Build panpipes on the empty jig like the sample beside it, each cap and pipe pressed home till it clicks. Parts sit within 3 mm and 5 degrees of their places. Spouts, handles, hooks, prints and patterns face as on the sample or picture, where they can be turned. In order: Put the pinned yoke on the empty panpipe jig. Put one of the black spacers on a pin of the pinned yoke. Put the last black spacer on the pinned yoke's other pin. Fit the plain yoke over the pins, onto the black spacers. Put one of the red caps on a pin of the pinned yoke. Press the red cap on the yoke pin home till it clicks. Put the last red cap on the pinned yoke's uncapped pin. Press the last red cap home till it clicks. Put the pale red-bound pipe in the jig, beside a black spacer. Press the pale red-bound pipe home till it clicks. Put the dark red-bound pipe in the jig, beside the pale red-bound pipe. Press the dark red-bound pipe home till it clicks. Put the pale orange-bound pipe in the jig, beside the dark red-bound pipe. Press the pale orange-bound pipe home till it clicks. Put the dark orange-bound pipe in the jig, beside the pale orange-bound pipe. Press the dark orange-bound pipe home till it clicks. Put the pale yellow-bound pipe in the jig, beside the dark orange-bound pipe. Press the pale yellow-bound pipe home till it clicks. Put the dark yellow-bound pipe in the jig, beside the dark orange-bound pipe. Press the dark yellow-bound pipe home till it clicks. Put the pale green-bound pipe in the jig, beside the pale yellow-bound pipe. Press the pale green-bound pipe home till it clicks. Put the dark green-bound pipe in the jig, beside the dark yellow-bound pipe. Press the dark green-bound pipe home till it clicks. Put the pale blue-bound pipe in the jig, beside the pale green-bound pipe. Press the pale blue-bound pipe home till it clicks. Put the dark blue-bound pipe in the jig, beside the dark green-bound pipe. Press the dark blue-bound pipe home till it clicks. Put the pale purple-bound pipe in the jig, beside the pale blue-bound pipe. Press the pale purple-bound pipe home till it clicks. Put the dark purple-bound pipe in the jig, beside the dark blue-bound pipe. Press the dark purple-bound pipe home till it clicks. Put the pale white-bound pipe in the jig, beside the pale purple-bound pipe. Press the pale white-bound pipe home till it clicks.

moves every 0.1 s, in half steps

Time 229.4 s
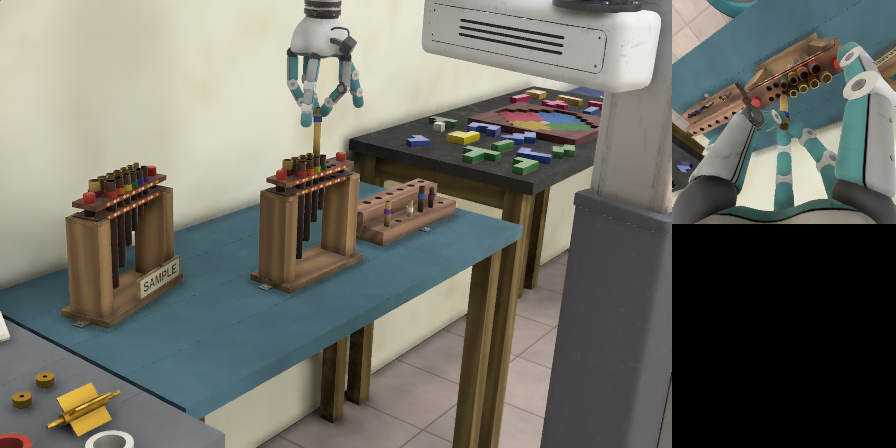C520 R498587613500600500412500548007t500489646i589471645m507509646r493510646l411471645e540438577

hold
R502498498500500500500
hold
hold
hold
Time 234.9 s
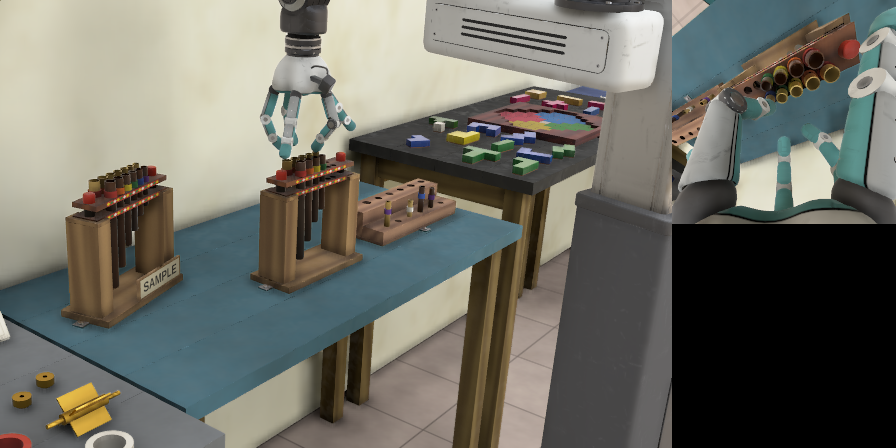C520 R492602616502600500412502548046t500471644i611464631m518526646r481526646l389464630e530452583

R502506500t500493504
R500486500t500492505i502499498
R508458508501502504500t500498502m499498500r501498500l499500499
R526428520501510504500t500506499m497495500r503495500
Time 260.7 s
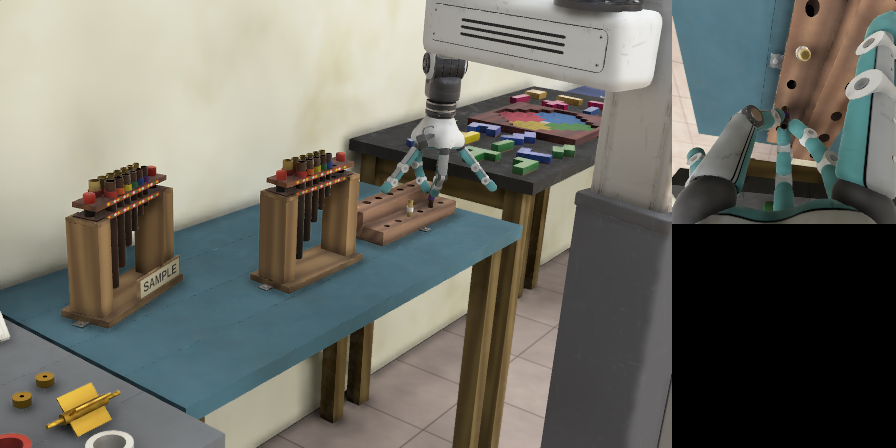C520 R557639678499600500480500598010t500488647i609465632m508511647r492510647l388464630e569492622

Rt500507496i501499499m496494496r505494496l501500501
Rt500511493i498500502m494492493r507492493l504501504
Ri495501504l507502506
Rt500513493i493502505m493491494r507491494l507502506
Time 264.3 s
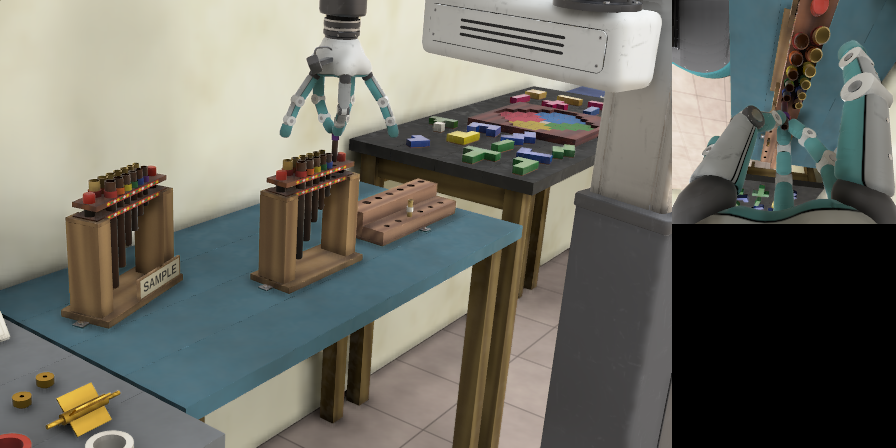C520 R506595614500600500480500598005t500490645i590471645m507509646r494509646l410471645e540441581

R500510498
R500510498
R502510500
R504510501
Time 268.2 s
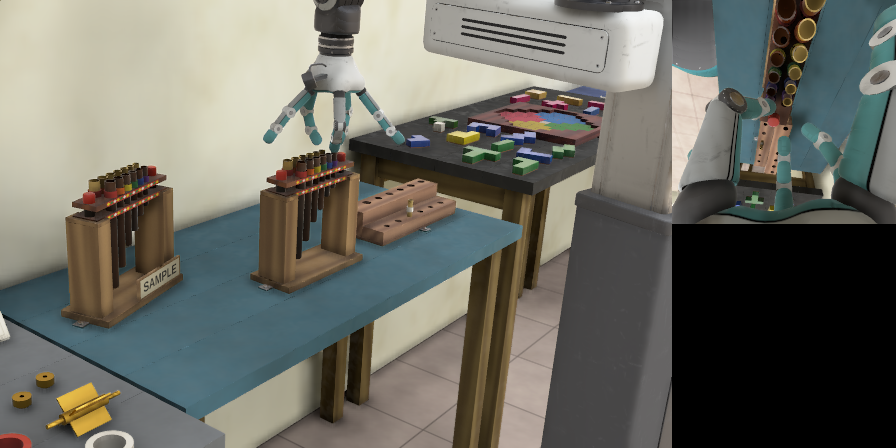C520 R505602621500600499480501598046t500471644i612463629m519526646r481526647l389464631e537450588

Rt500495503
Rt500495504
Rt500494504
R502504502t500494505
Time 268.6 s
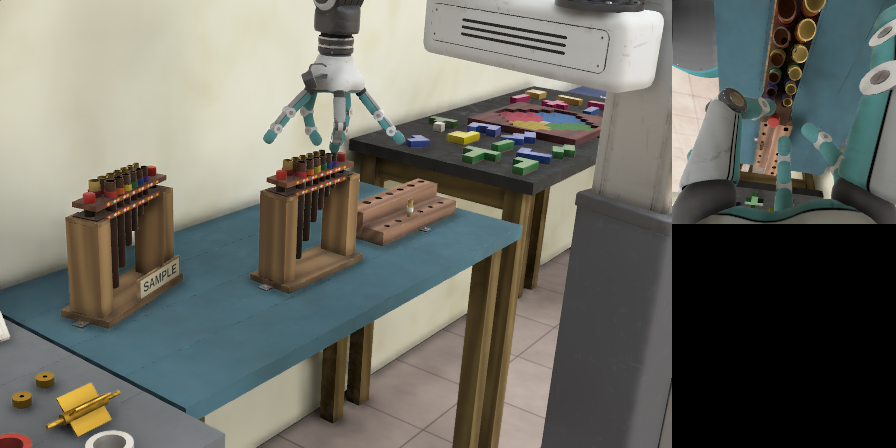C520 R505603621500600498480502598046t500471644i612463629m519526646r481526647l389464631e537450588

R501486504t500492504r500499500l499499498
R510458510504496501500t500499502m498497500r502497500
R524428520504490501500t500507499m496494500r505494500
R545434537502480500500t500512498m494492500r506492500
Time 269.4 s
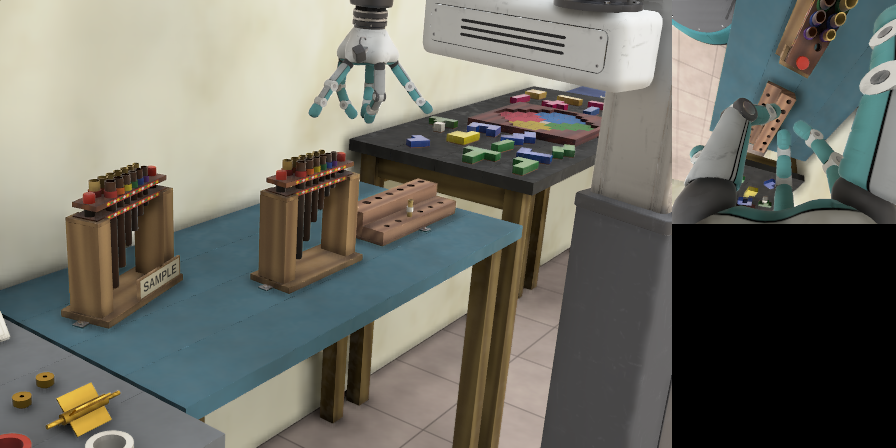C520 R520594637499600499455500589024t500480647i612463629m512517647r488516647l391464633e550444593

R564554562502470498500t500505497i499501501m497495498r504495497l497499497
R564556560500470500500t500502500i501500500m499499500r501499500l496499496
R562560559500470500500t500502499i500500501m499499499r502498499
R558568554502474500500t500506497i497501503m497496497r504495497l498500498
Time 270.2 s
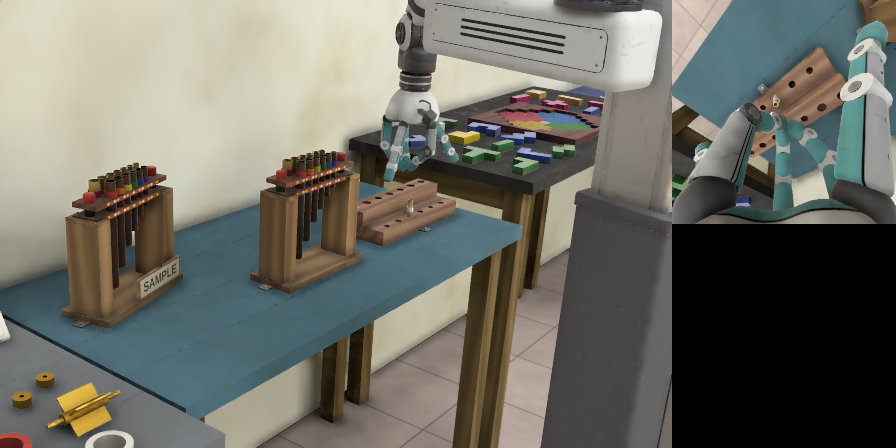C520 R543626661500600500424500565001t500493641i603467638m507507642r494505642l396466637e559473616

R516556512502492500500t500491506i510497491m503506504r497507504l491497492
R507532504r496508504
Rt500492505i512496490
Rr498504502
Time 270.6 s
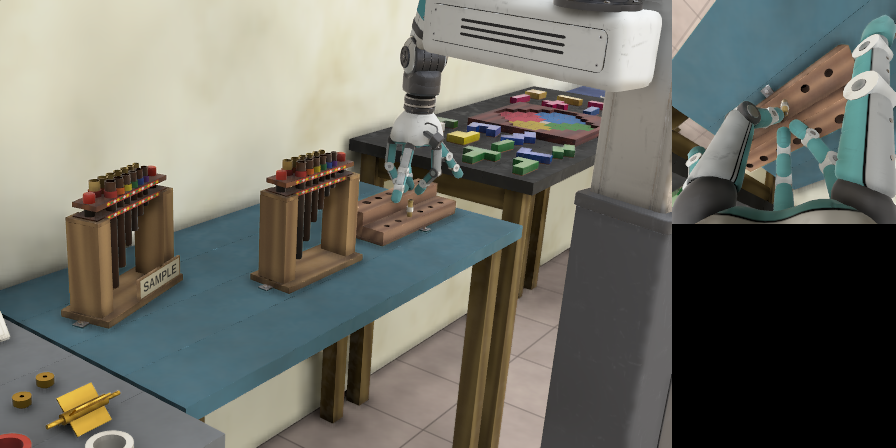C520 R545634663500600500422500562014t500485646i608465633m509512646r491512646l389464631e560481618

Ri504499496
hold
hold
hold
R498498498i501499499
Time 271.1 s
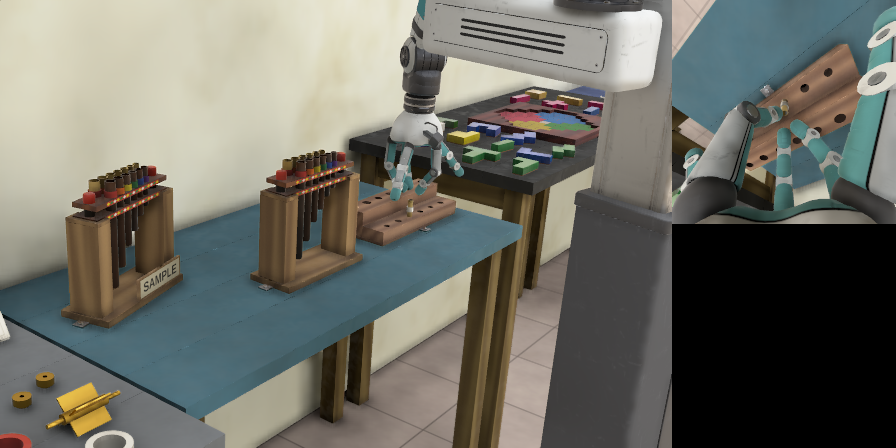C520 R545634663500600500422499562017t500484647i612464629m510513646r490513647l388463629e560481618

hold
hold
R500502498
R502512498
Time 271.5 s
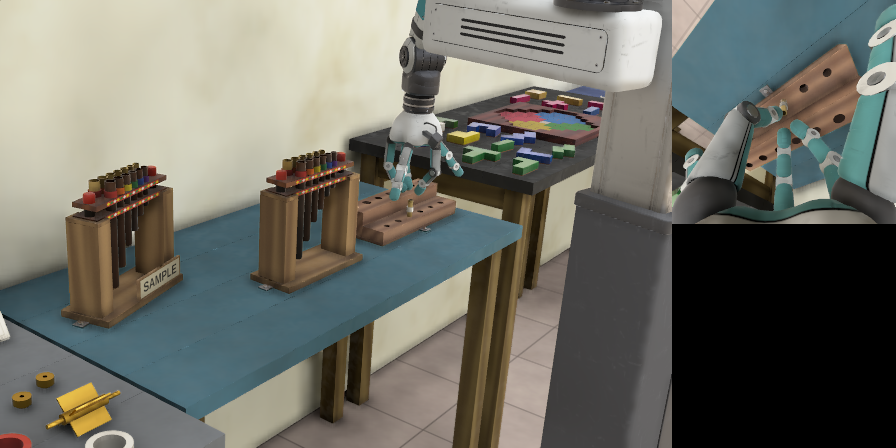C520 R545634663500600500422499562017t500484647i613463628m510513646r490513647l388463629e560481618

R503524497
R503528497
R502524498t500502500m499499500r501499500
R502516498t500505500m497497500r503496500
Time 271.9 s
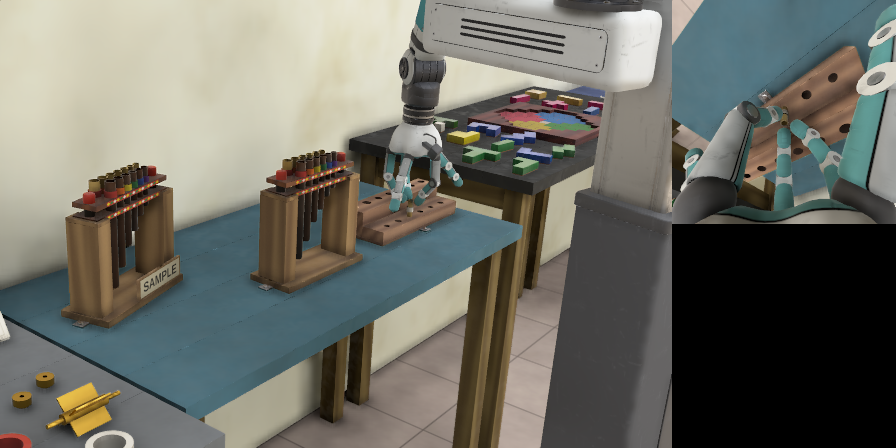C520 R545640663500600500422500562016t500484647i613463629m510513646r490513647l388463629e560486619

Rt500505500
R500500498t500505500m497496500r503496500
Rt500502499i499500501m499499499r501498499
Rt500507495i497501503m496495496r504495496l503501502
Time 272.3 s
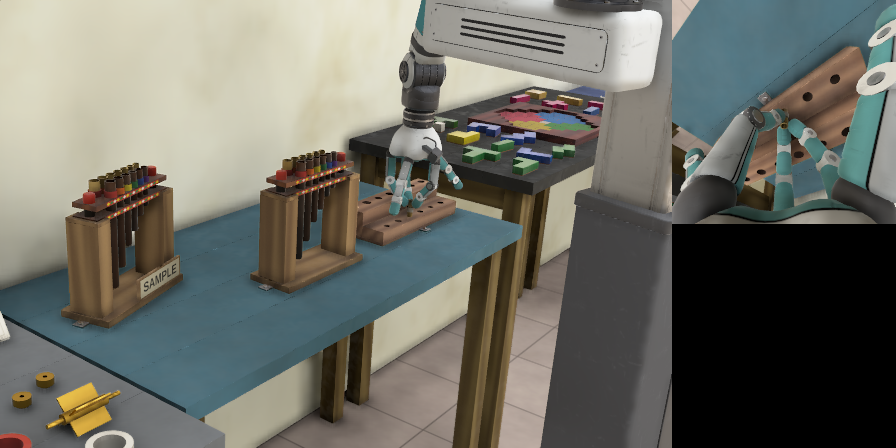C520 R545641663500600500422499562008t500489647i613463629m507510647r493510647l388463629e560487619

Rt500512492i494502505m494492493r506491493l506502505
Ri494502505m494491494r507491494l506502505
Rt500513493i494502505m493491494r507491494l506502505
R500494498t500513492i494502505r507491493l506502505
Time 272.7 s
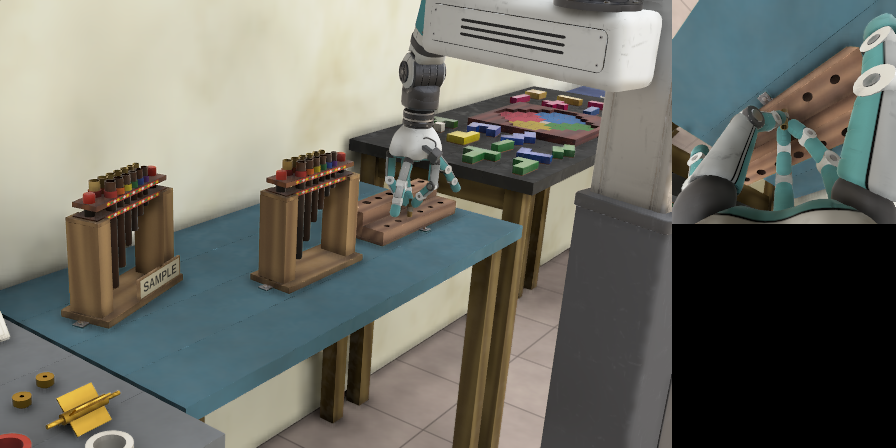C520 R545641663500600500422499562005t500490645i607465634m507509645r494509646l394465634e560487619

R500476498i494502505r507490493l506502505
R498454498i494502504l506502504
R485430484500498500500i494502504l506502504
R471414467500496500500i494502504m493490493l506502504
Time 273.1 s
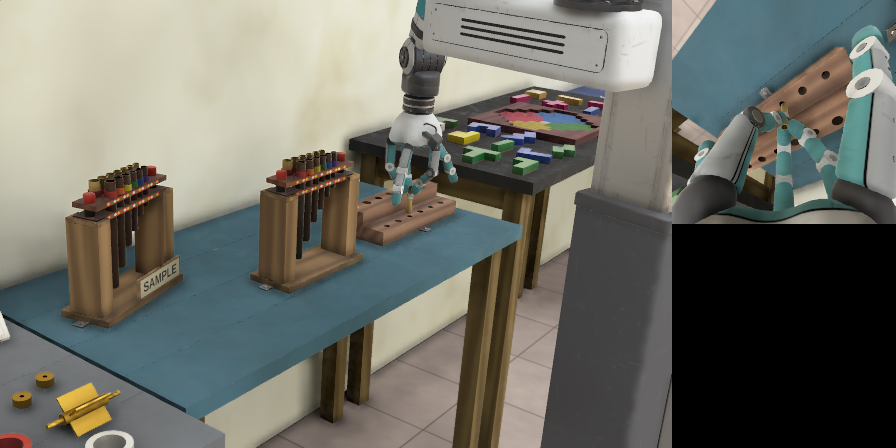C520 R545634662500600501422499562005t500491645i601467639m507509646r494509646l400467639e559478617

R459410456500494500500i494502504l507502504
R450416448498494500500i494502504
R447418445498494500500
R447418443500494500500i498501501m492491493r508490493l503501501
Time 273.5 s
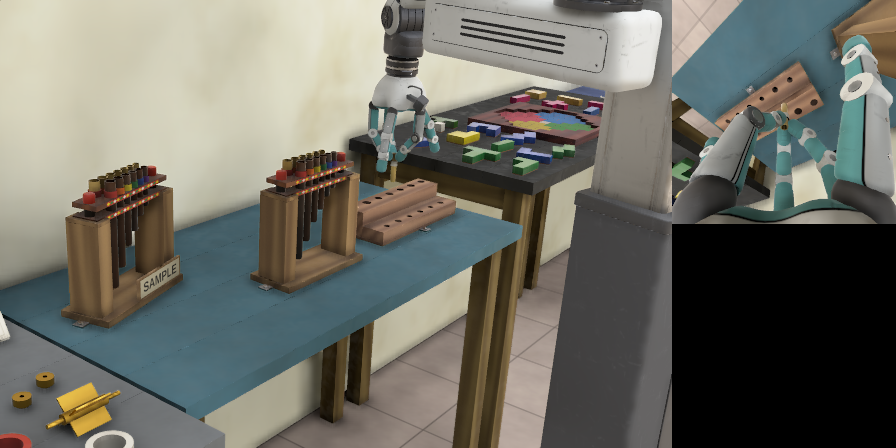C520 R533613650500600501419499558005t500491645i594469644m507509646r494509646l407470643e554460607

R449418443500494500500l503501501
R449418445498494500500
R449418445498494500500i499501500l502501501
R447420443498492502500
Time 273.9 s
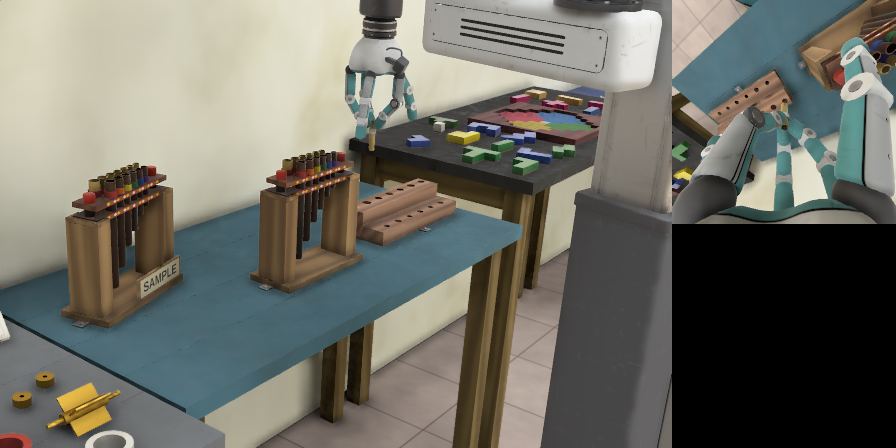C520 R522595638500600501416500554005t500491645i592470644m506509646r494509646l410471645e550444593

R444430440498492502500i498501501
R440448437500492500500i497501501
R438490437500494500500
R443532442498494502500
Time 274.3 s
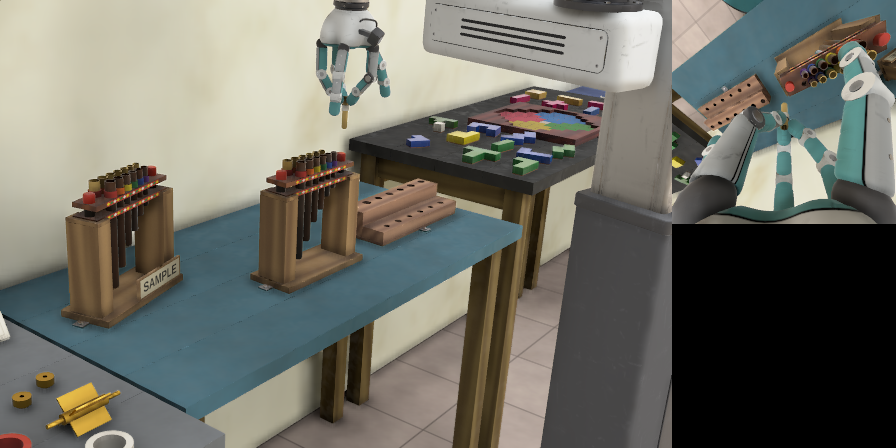C520 R508585624500600501413500550005t500491645i589471645m506509646r494509646l411471645e546437582

R463550463
R487546483500498500500
R499526494
R502506498
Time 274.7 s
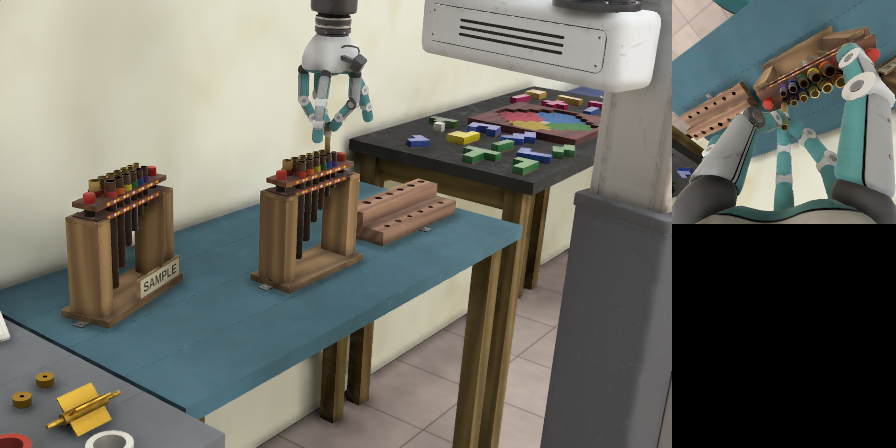C520 R503594619500600500412500548005t500491645i589472645m506509646r494509646l411471645e539443583

R504498501500500502500
hold
R502498500
hold
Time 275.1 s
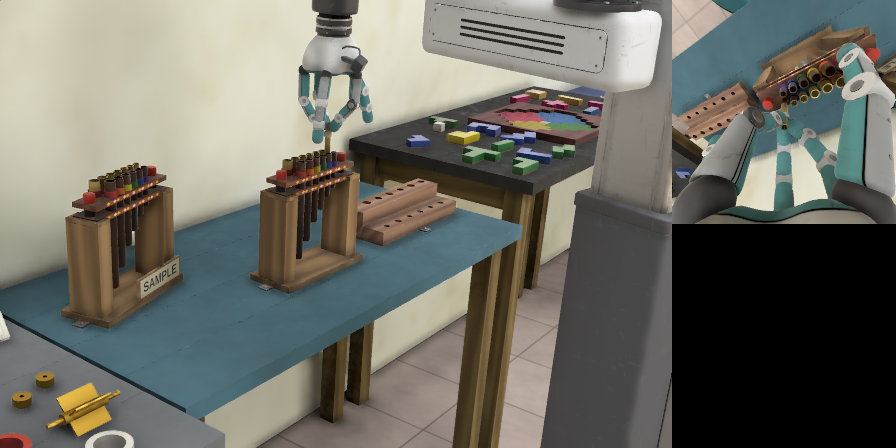C520 R503594619500600500412500548005t500491645i589472645m506509646r494509646l411471645e540443583

R500504498
R500508498
R502508498
R502508498
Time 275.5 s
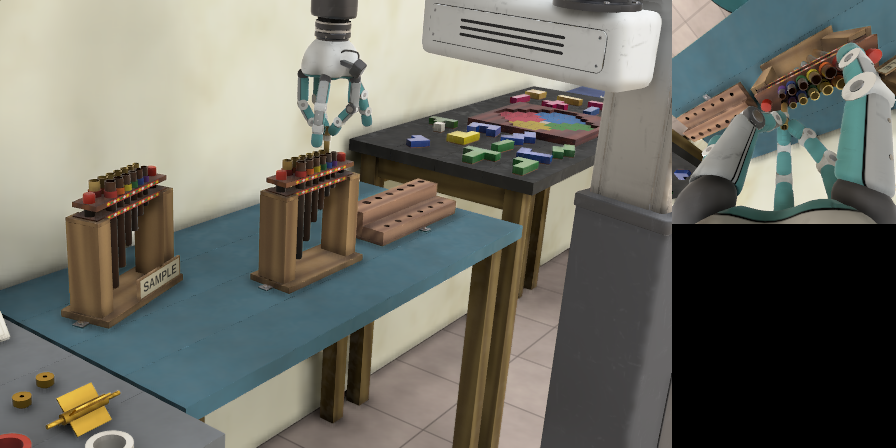C520 R503596618500600500412500548005t500491645i589472645m506509646r494509646l411471645e539444584

R502510498t500512493r509490492
R502510498
R502510498
R502510500
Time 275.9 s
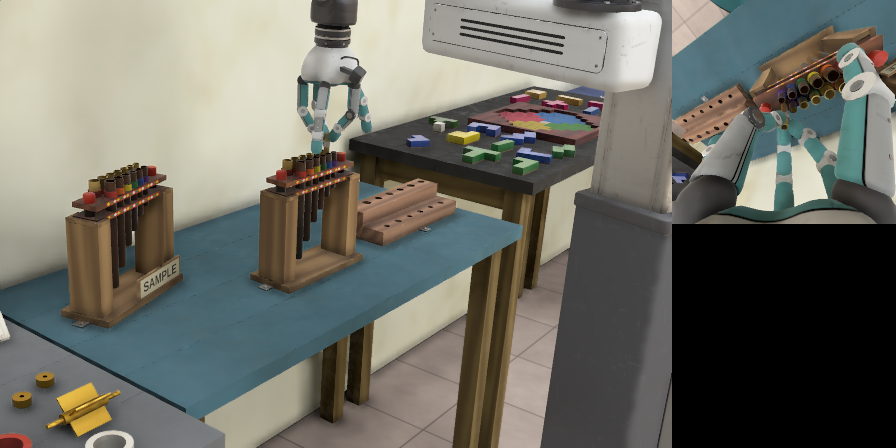C520 R503599618500600500412500548005t500491646i589472645m507509646r494509646l411471645e538446585

R502506500
hold
hold
hold
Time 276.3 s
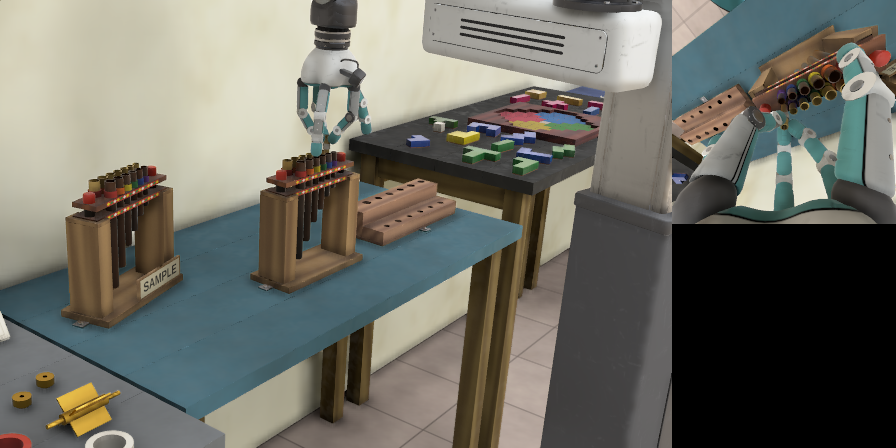C520 R503599618500600500412500548005t500491646i589472645m507509646r494509646l411471645e537446585

hold
R504500501
hold
hold
hold
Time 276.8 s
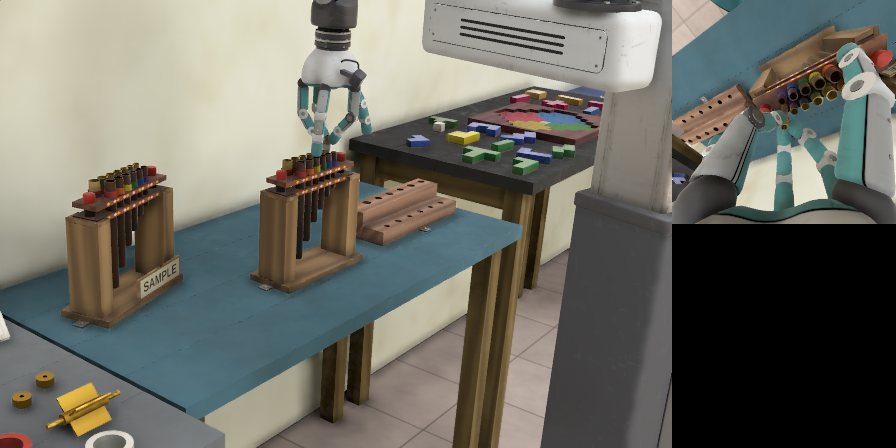C520 R503600618500600500412500548005t500491646i589472645m507509646r494509646l411471645e537447585

R504506499
R505514497t500508495m494493495r506493494
R503512497t500503498m498498498r502497498
Rt500499500m500501500r500501500
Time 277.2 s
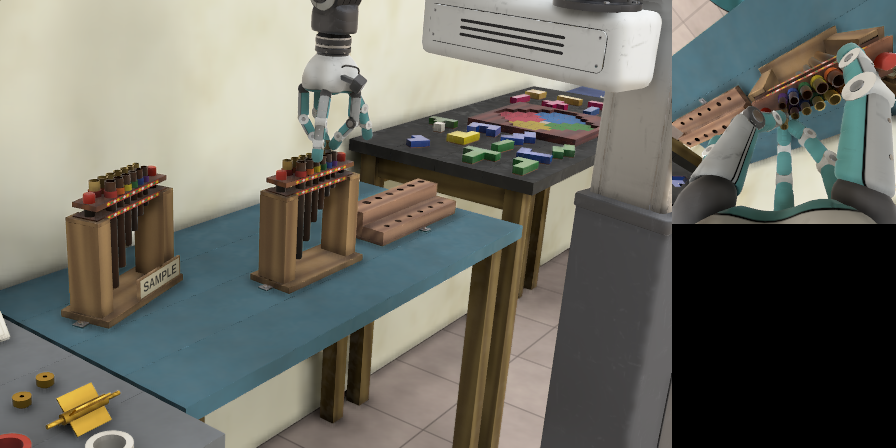C520 R503602618500600500412500548006t500490646i589472645m507509645r494509646l411471645e536448586

Rr500501500
Rm501501500r500501500
Rt500500499m501501500r500501500
R502500500t500498500m502502500r499502500
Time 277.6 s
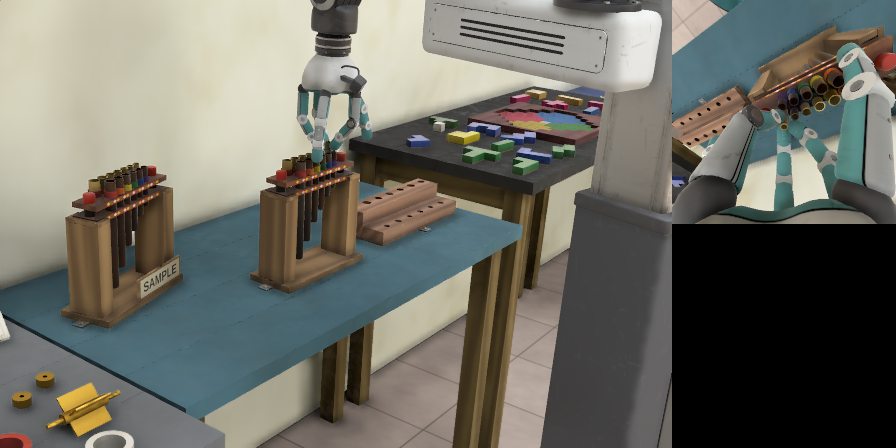C520 R503602618500600500412500548009t500489646i589472645m508510646r492511646l411471645e536448586

Rt500498499
hold
Rm501502501
Rm502503501
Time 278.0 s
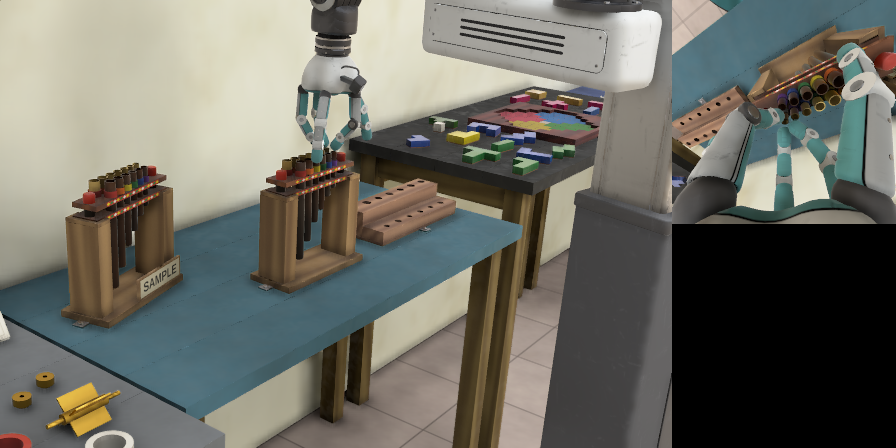C520 R503602618500600500412500548012t500487645i589472645m508511645r492512646l411471645e536448586

R497492503t500495501i508497496m505507501r497503500l492497496
R490484506t500491501i516495491m508511501r495506500l485495491
R477484513t500488501i516495491m508511501r493509500l484495490
R465492521t500487501i513496491m507510501r492510501l486496490
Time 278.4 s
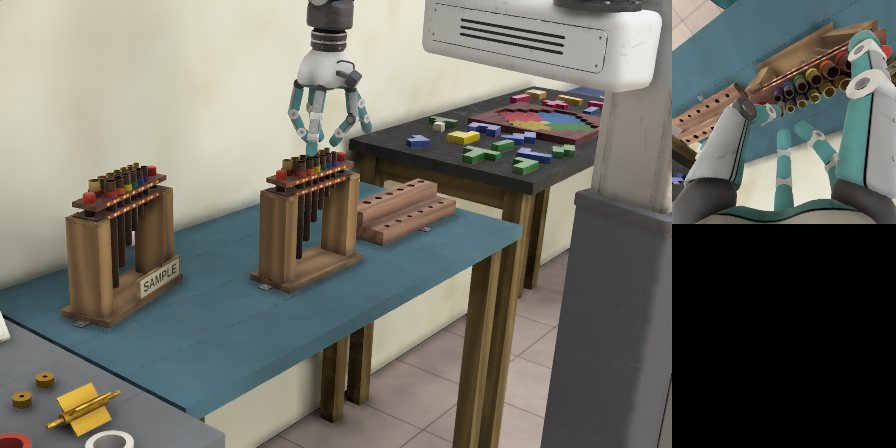C520 R500600620500600500412500548028t500479646i601467639m515520646r488517646l399467639e536448585

R472500516t500489501i510496492r493509501l490497492
R486504507t500493500i508497493l492498494
R498506502l495498496
R502510500
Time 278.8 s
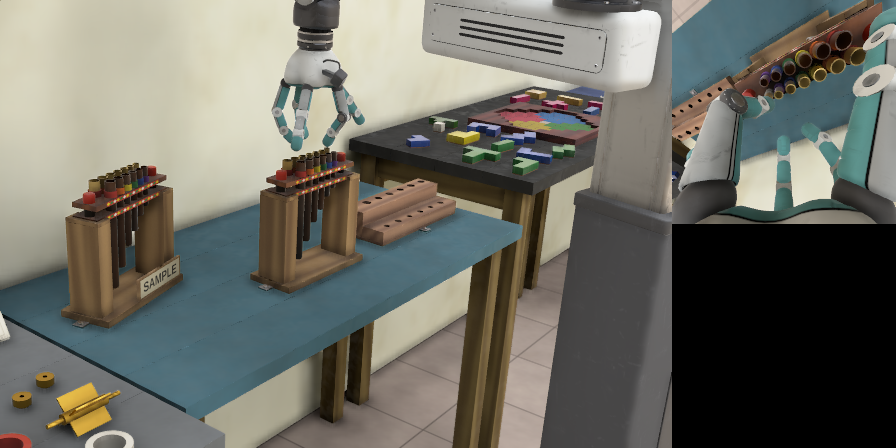C520 R496601622500600500412500548047t500468646i611464631m519526647r481525647l388464630e534451586

R504516499
R504520499
R504520499t500498502l499500499
Rt500497503
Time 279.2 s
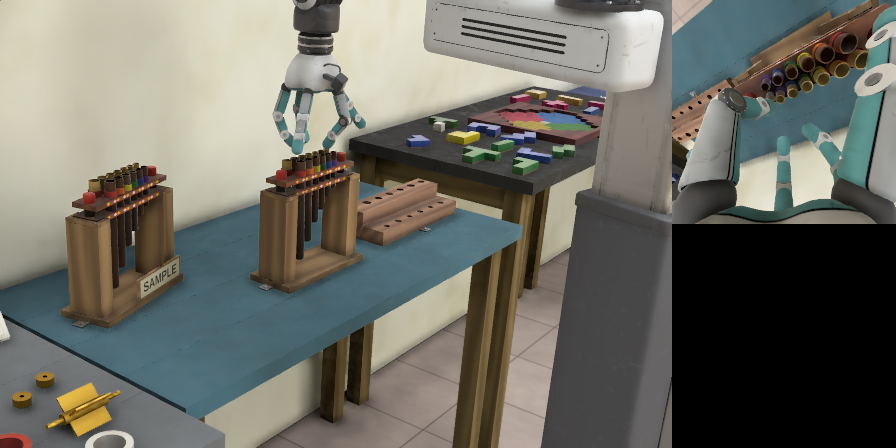C520 R496602622501600500412501548046t500471644i612463630m519526647r481526647l389464631e533452587

Rt500496504
Rt500494504l498499498
hold
R500506500t500493504
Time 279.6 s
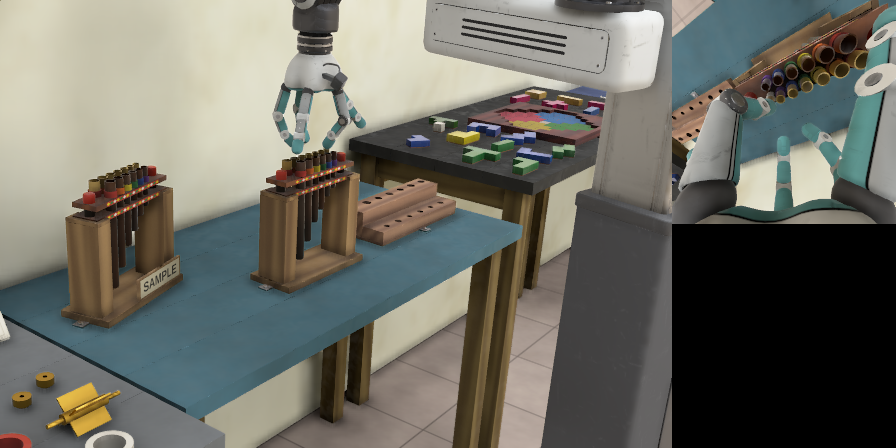C520 R496602622501600499412502548046t500471645i612463630m519526647r481526647l388464630e533452587

R500488500t500492504r500501500
R510460494t500488503m502503500r498504500
R522432484t500490501m504506500r496506500
R534416477t500492499m506508500r494508500
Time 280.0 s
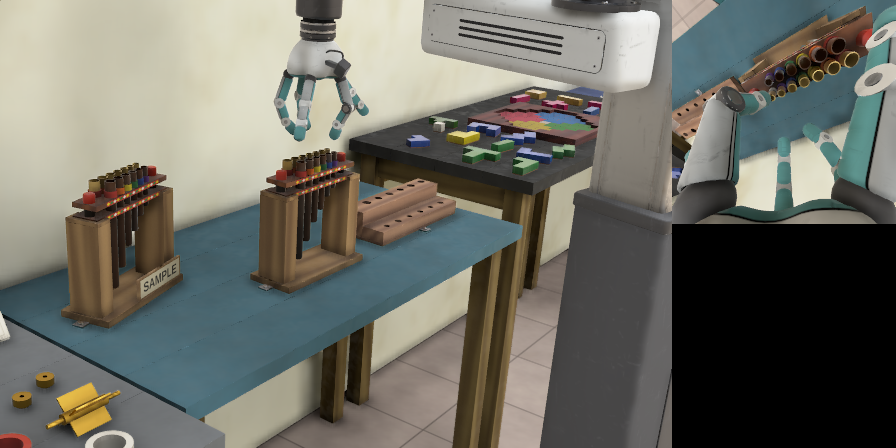C520 R498594621500600500412500548057t500460649i612463630m520528647r480528647l387463629e537445583

R540418470t500493498m507510500r493509500
R534434475t500492498m507510500r493510500
R526456483t500491499m507510500r493510500
R514476491
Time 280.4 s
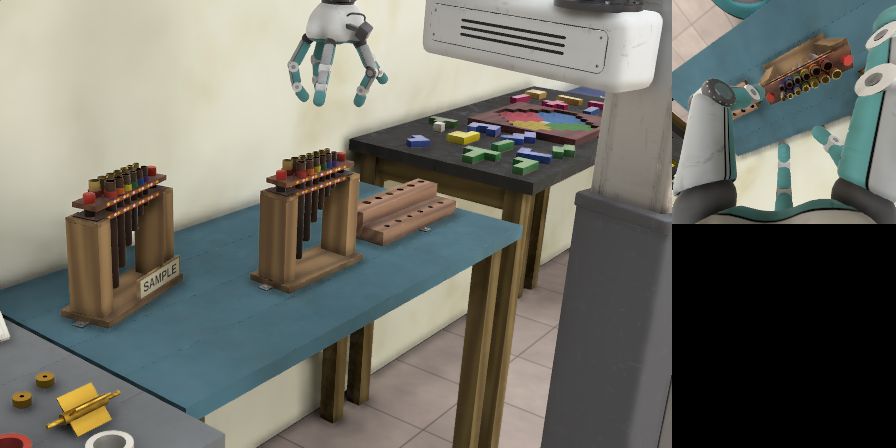C520 R504581616499600501412499548078t500452647i612463630m527538647r473538647l387463629e546433576

R507490497
hold
hold
hold
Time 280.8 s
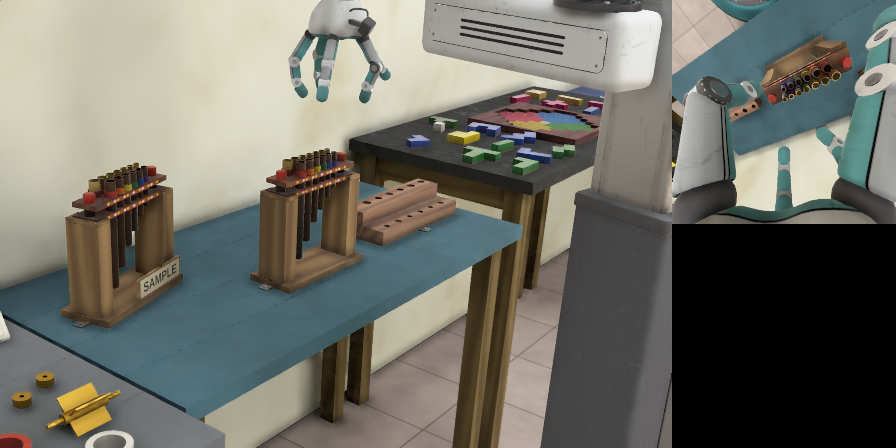C520 R505579615500600500412500548090t500447647i612463630m531543647r469543647l387463629e547432575

hold
hold
hold
hold
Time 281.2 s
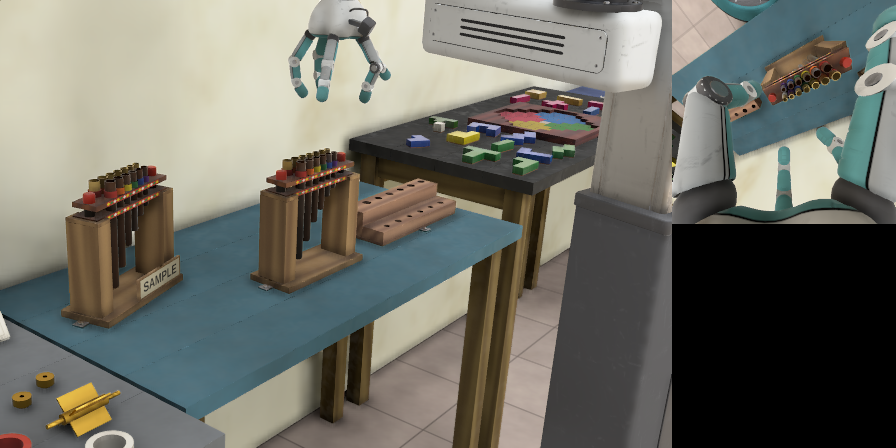C520 R505579615500600500412500548090t500447647i612463630m531543647r469543647l387463629e547432575

hold
hold
hold
hold
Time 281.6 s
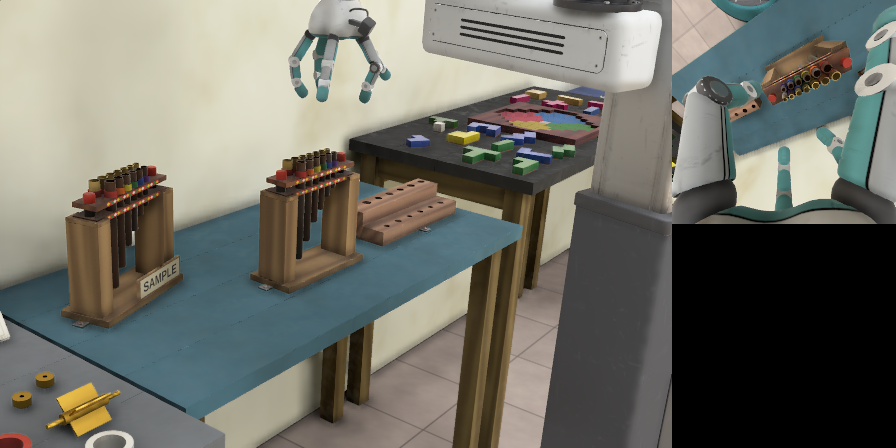C520 R505579615500600500412500548090t500447647i612463630m531543647r469543647l387463629e547432575

done
